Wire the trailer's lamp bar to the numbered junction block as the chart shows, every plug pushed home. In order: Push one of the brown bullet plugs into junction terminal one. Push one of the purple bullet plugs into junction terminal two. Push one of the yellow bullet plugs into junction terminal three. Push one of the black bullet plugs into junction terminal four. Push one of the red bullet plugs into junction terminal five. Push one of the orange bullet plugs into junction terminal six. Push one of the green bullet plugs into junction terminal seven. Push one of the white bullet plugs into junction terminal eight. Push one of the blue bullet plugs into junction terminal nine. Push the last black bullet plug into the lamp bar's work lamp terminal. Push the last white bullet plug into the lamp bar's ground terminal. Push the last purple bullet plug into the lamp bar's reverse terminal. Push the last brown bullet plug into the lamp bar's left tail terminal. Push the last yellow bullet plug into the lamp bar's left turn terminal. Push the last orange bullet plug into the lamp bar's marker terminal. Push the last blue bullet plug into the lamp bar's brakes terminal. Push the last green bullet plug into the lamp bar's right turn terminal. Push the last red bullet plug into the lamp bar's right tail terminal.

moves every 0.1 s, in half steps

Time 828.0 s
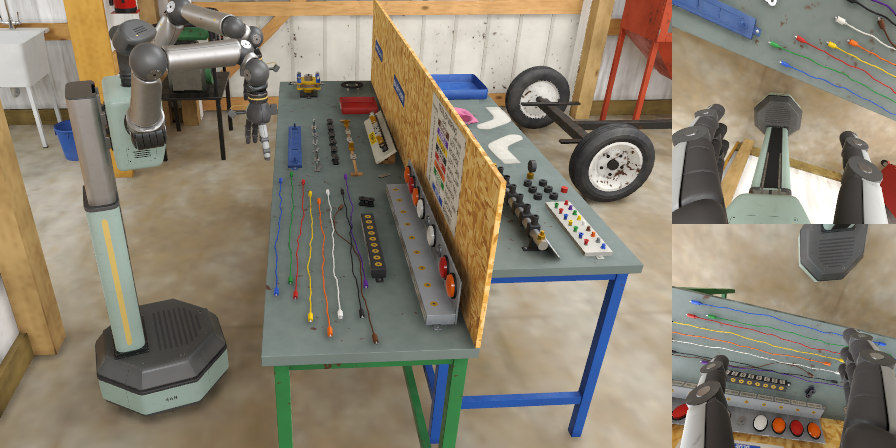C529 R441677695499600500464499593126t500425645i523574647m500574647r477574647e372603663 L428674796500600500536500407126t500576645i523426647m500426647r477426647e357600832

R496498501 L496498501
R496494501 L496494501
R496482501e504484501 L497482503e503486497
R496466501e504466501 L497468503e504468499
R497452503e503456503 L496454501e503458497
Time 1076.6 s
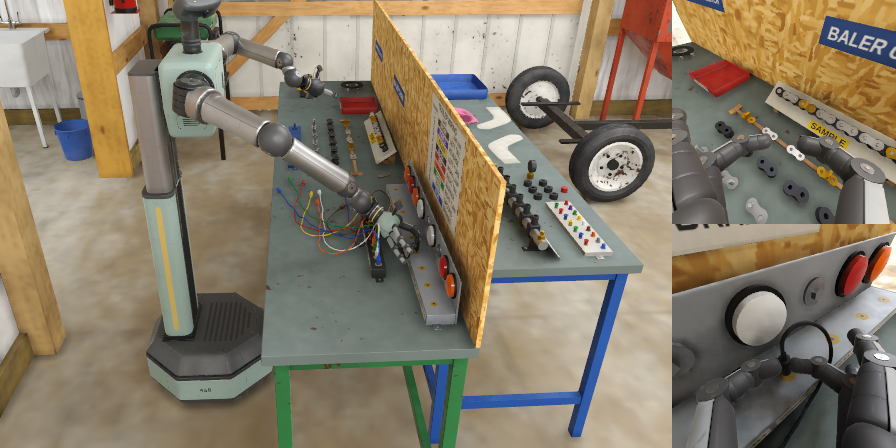C529 R565745659578541452447502415007t500488631i523578645m500513632r477581644e454662669 L497705913570547554562500421025t500523629i523398629m500480631r477397629e386650923

R498508499
R498508499500498500500
hold
hold
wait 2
R496510501
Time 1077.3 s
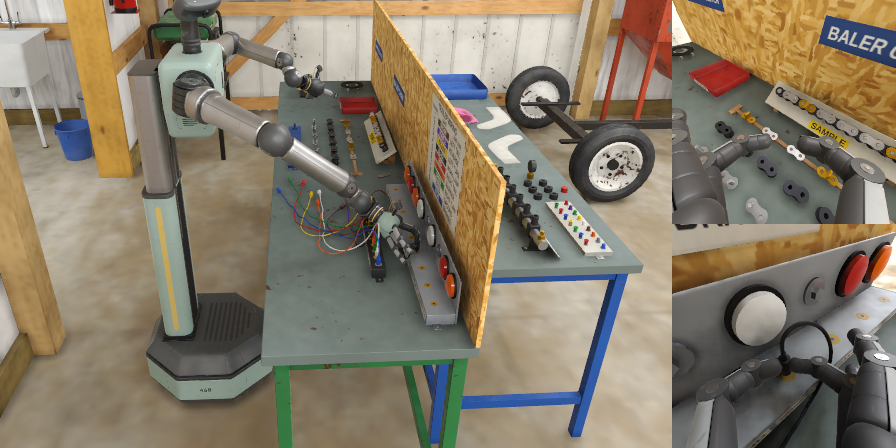C529 R565746659578541452447502415007t500488631i523578645m500513631r477581644e454662669 L497705913570547554562500421025t500523629i523398629m500480631r477397629e386650923

R496512501
hold
hold
R498508500t500514490m500478486
R498506500t500500499m500499500
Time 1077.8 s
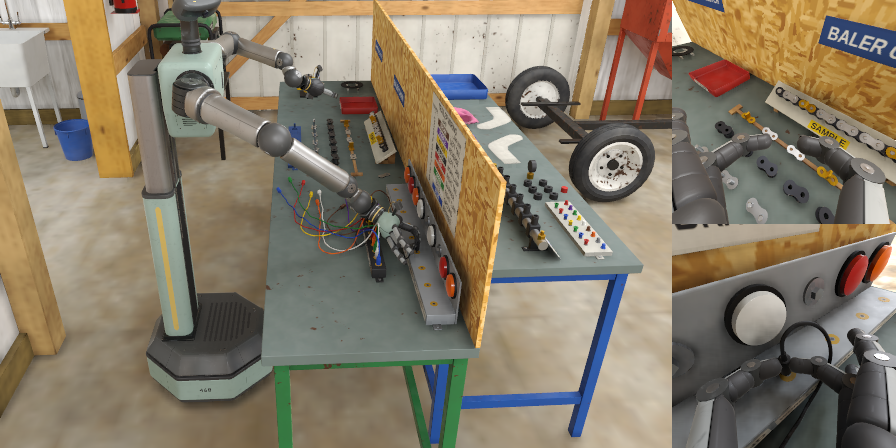C529 R565746659578541452447502415007t500488631i523578645m500513632r477581644e455662669 L497705913570547554562500421025t500523629i523398629m500480631r477397629e386650923

R498502500t500499500m500500501
R498498499m500501500
Rt500498500
R498494499t500496500i500506497m500502499r500505497
R497490497500500502500t500493499i500515492m500505499r500512493
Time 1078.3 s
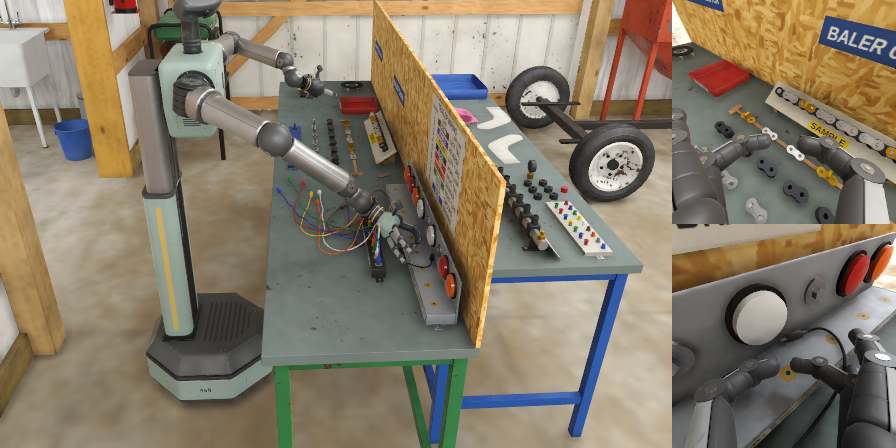C529 R565745659578541453447501415011t500486630i523580644m500514632r477583643e454662669 L497705913570547554562500421025t500523629i523398629m500480631r477397629e386650923

R499486494504500507500i500515492m500505499r500516489
R501484494504500509500i500517489m500503499r500515489
R501484494502500508500i500512491r500509493
R499490496501500504500r500507494
Ri500505496
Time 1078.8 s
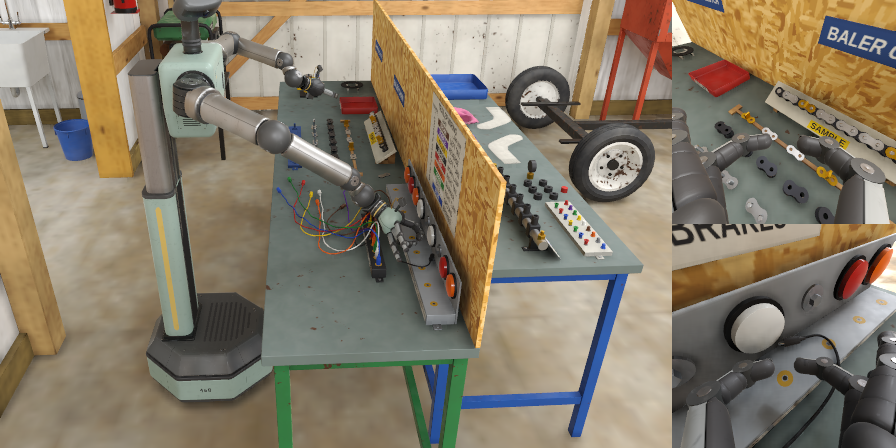C529 R566743658575547454447500415019t500481629i523600631m500518630r477600631e454659667 L497705913570547554562500421025t500523629i523398629m500480631r477397629e386650923

L498498499
R498498500
hold
hold
R498498500r500501500
hold
R498498500
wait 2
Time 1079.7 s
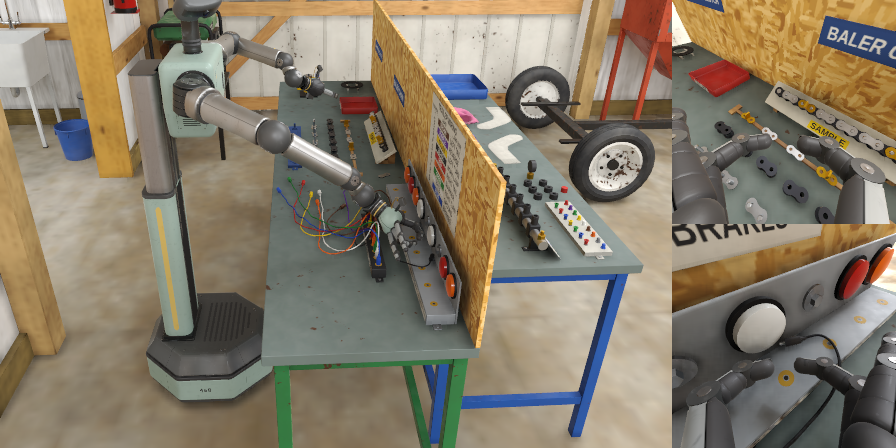C529 R566743658575547454447500415019t500481629i523603629m500518630r477603629e454659668 L497704913570547554562500421025t500523629i523398629m500480631r477397629e386650923

hold
R492476494503498505500
R488456482505496511500
R488466460508492517500
R491492443514490525500
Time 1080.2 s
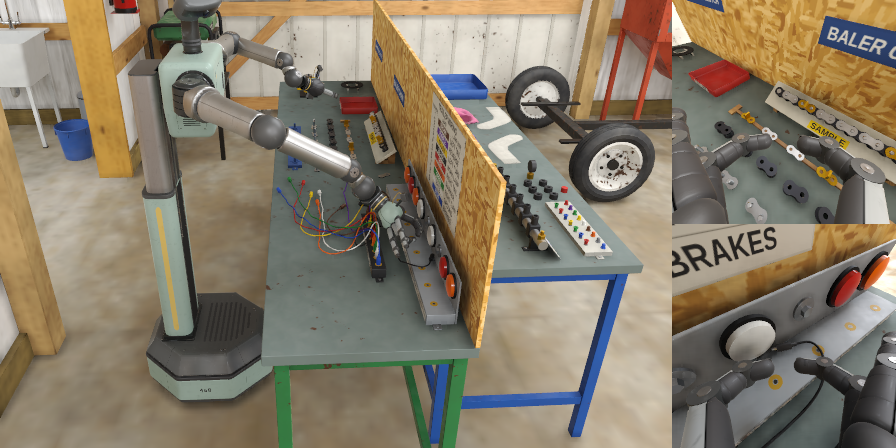C529 R564737653572557459451499413020t500481629i523603629m500518630r477603629e451653662 L497704913570547554562500421025t500523629i523398629m500480631r477397629e386650923

R493504434517490529500
R494508440515488527500
R493508446512490524500
R493504454511492520500
R496502474507496511500
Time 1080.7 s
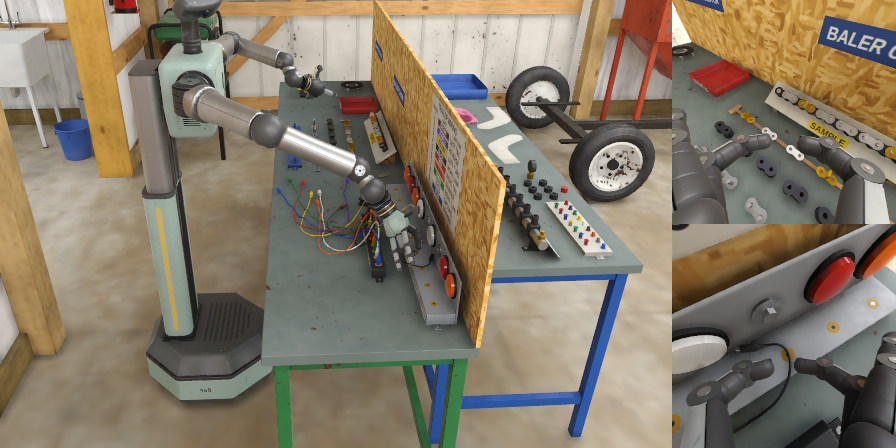C529 R563740638560575473460500409020t500481629i523603629m500518630r477603629e450652662 L498705913570547554562500421025t500523629i523398629m500480631r477397629e386650923

hold
hold
R496496501500500500500
R496502501
R498522499
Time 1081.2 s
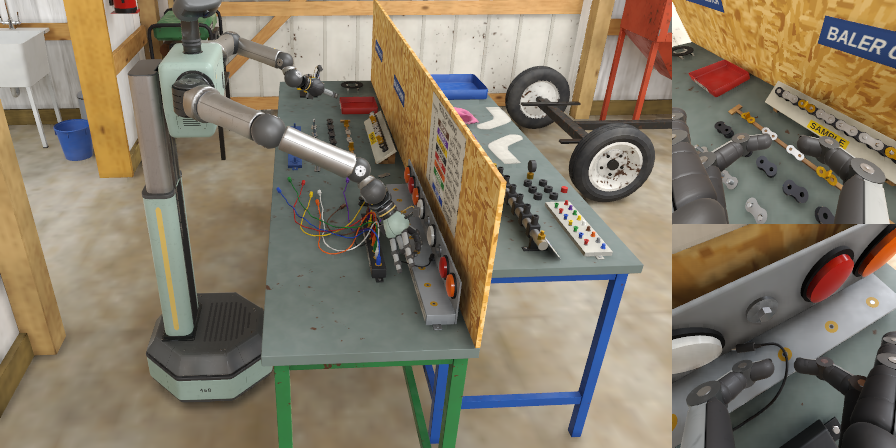C529 R563741638560576474460500408020t500481629i523603629m500518630r477603629e451652663 L497704913570547554562500421025t500523629i523398629m500480631r477397629e386650923

R497544497
R495546497
R495536497
R496518499
hold
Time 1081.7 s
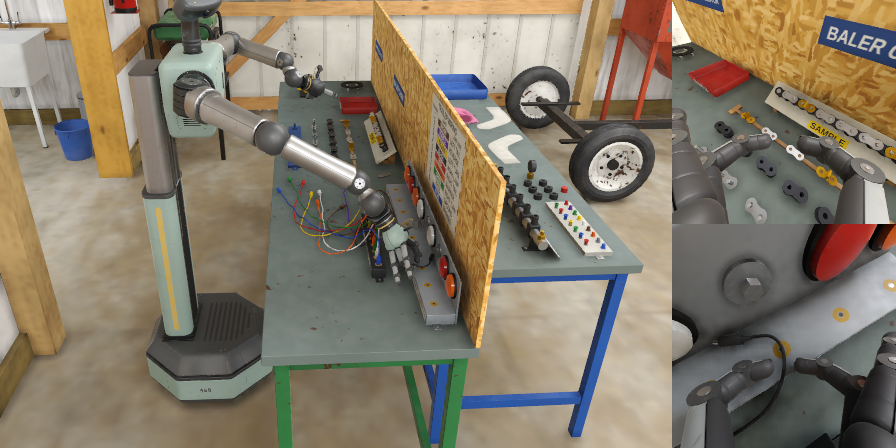C529 R562750637560576474460500408020t500481629i523603629m500518630r477603629e452659666 L498704913570547554562500421025t500523629i523398629m500480631r477397629e386650923

hold
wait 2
R498498499t500504500m500497500
Rt500505500m500495500
R498500500
R496502501t500504499m500495500
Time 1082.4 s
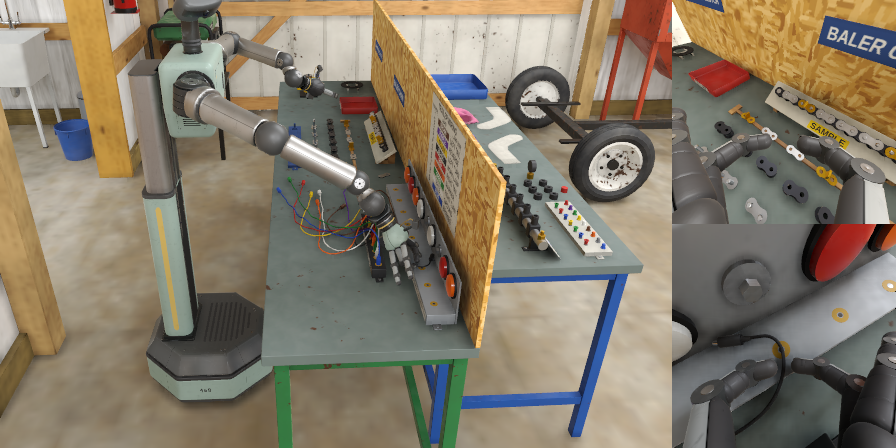C529 R562750637560576474460500408012t500484629i523603629m500514631r477603629e453659666 L497704913570547554562500421025t500523629i523398629m500480631r477397629e386650923

R496500501t500503500m500495500
Rt500503500m500495500
Rt500504500m500495500
Rt500504500m500495500
Rt500504499m500495500
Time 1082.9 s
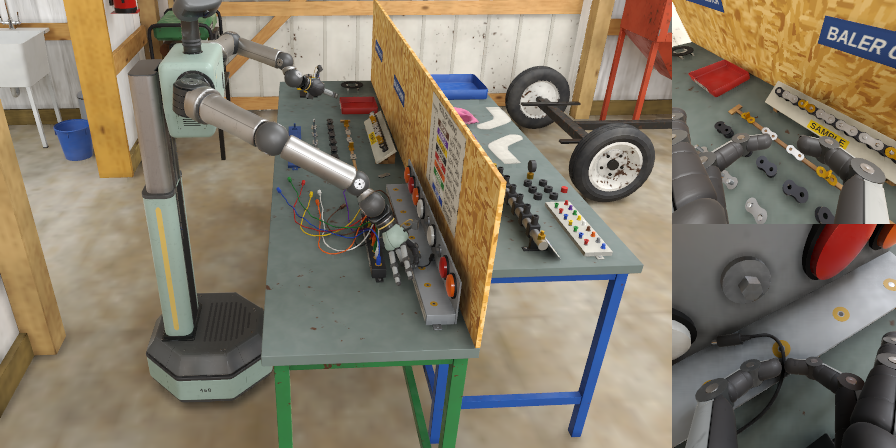C529 R562751637560576474460500408001t500489630i523603629m500507631r477603629e453659666 L497704913570547554562500421025t500523629i523398629m500480631r477397629e386650923

Rt500504499
R496494499t500505500m500497500
R492490500m500495500
R485486497t500505499
R477484499t500506499
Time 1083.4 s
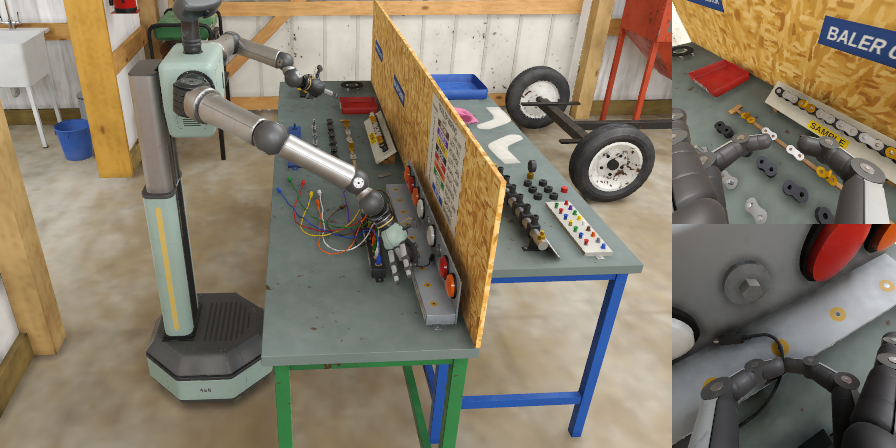C529 R561749637560576474460500408000t500492631i523603629m500505633r477603629e451658664 L498705913570547554562500421025t500523629i523398629m500480631r477397629e386650923

R469480499t500506498
R467476500t500502498m500498497
R470468497m500499497
R475460498t500501498
R485472499t500502498i500499501m500496497r500499501
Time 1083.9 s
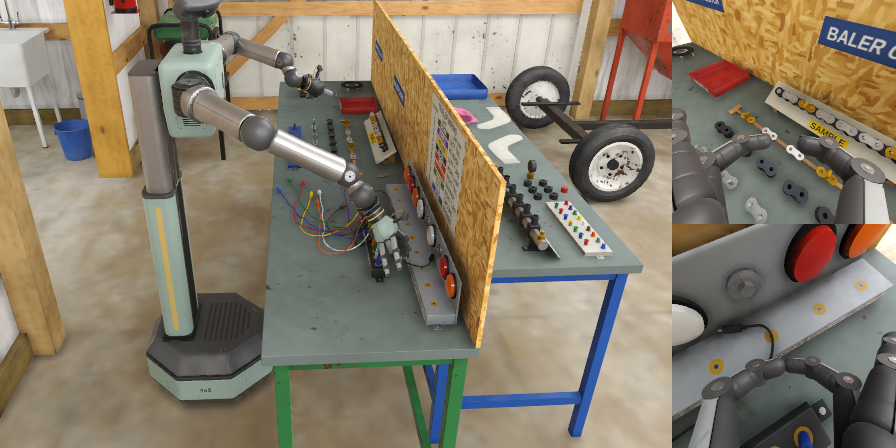C529 R554742637560575474460500409000t500493630i523603629m500507632r477603629e443650655 L497704913570547554562500421025t500523629i523398629m500480631r477397629e386650923

R494490501t500503498i500497503m500495497r500496503
Ri500496504r500495504
Rt500502498i500495504r500494505
Rr500495504
Rt500498498i500501499m500500498r500498502
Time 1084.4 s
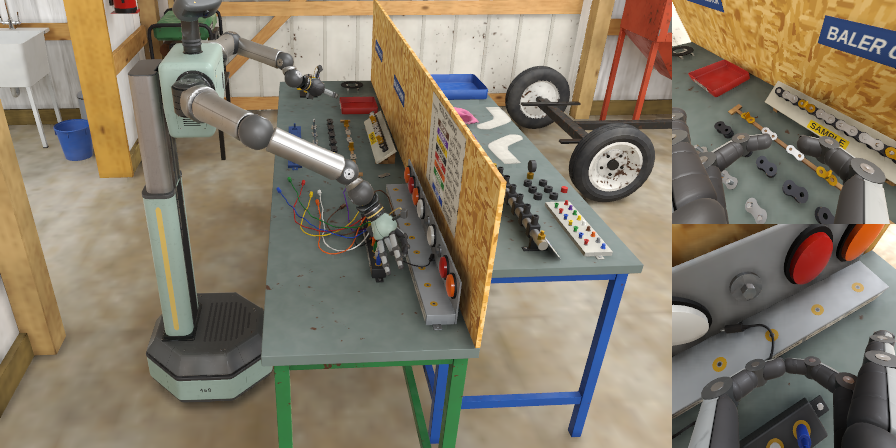C529 R553741637560576474460500408000t500493630i523595635m500507632r477597634e443650654 L498705913570547554562500421025t500523629i523398629m500480631r477397629e386650923

Rt500492499i500507494m500507499r500503497
R498496499t500487500m500512499r500507494
Rt500489500i500507494m500511500
hold
Rt500497500m500502500
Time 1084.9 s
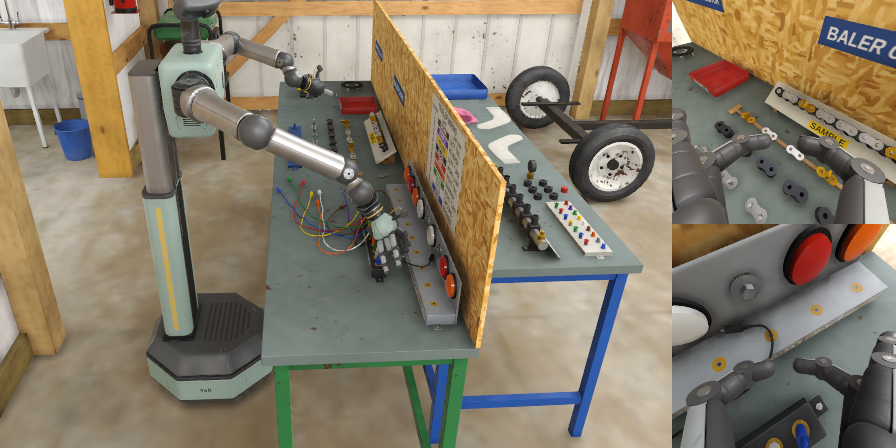C529 R553741637560576474460500408019t500481629i523601630m500518630r477602630e443650654 L497704913570547554562500421025t500523629i523398629m500480631r477397629e386650923

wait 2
Rt500501500m500499500
R502500500
R520508499501498506500
R539516501504496509500
R542528504505496511500
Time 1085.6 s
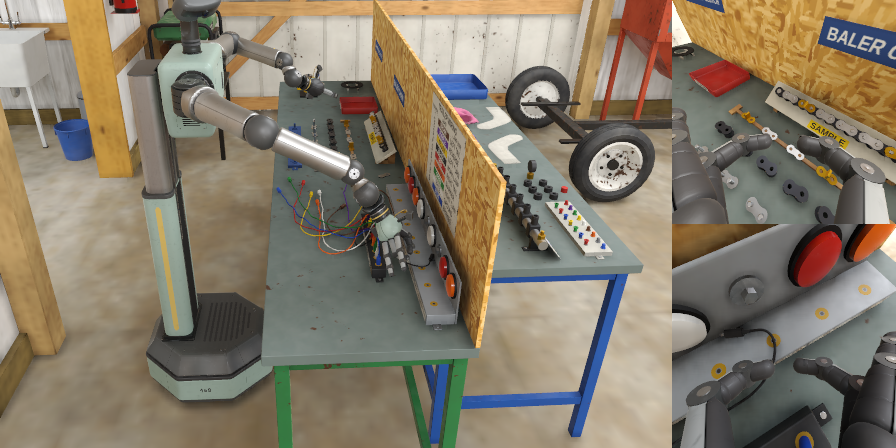C529 R558743636558578476461500408018t500481628i523603629m500517630r477602629e449652660 L497704913570547554562500421025t500523629i523398629m500480631r477397629e386650923

R530538503504496509500
R515538503
R500528500
R496512499
R496502499
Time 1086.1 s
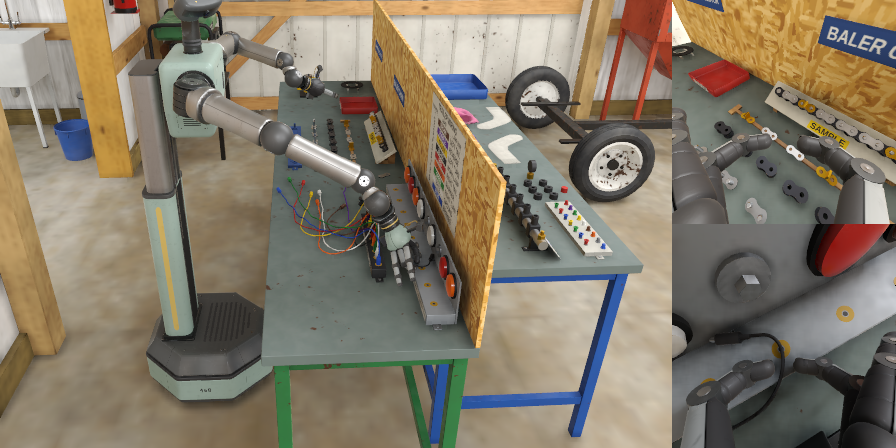C529 R563751637555581478463500407018t500481628i523603629m500517630r477602629e456661671 L497704913570547554562500421025t500523629i523398629m500480631r477397629e386649923

hold
hold
hold
Rt500500501
R494498499
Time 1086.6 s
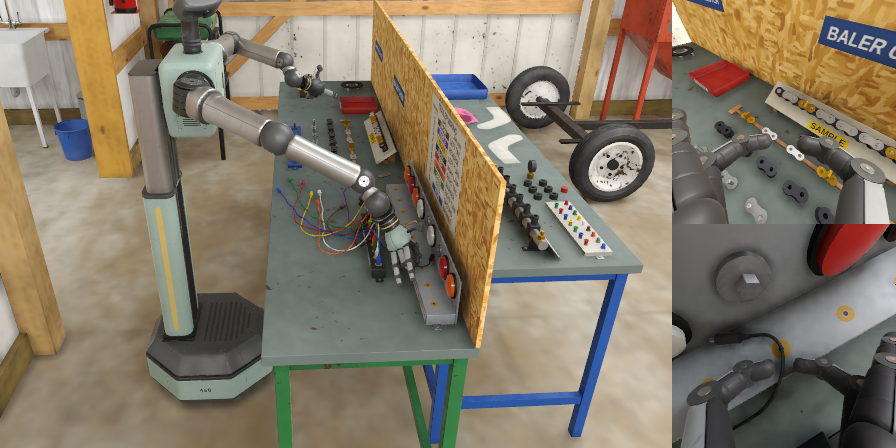C529 R563751637555581478463500407018t500482628i523603629m500517630r477602629e456661671 L497705913570547554562500421025t500523629i523398629m500480631r477397629e386650923

Rt500499501
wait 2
Rt500503500m500497500
R496500501t500505500m500495500
hold
Rt500504500m500495500
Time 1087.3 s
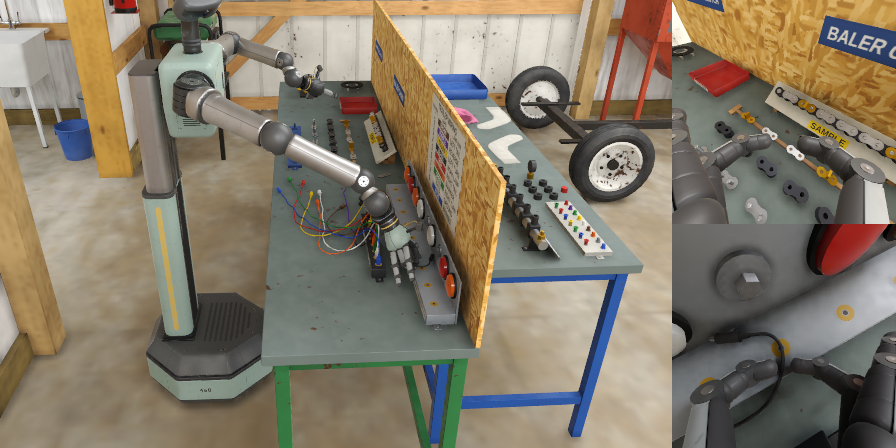C529 R562751637555581478463500407011t500485629i523603629m500513630r477602629e456661671 L497705913570547554562500421025t500523629i523398629m500480631r477397629e386650923

Rt500503500m500495500
Rt500503500m500495500
Rt500503500m500495500
Rt500503500m500495500
Rt500504500m500496500
